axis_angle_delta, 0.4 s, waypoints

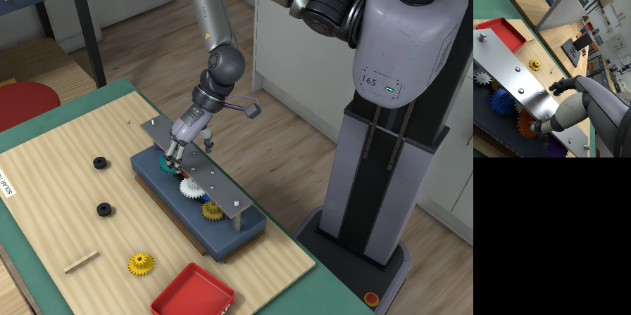R 446 -230 1003, 0 -1 -100, 97 -24 1, 67, tips 13 0 104, 20 79 105, 5 79 106, -8 34 55. Base. Camera 928 239 1730, -54 -40 -74, -60 80 1

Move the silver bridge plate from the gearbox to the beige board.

position: 0.0 0.0 -0.6; rotation: 0.55 0.00 0.84 0.4; gripper: 6.7; thumb: 0.0 0.0 0.0; index: 0.0 0.0 0.0; middle: 0.0 0.0 0.0; ring: 0.0 0.0 0.0
base: 0.0 0.0 0.0
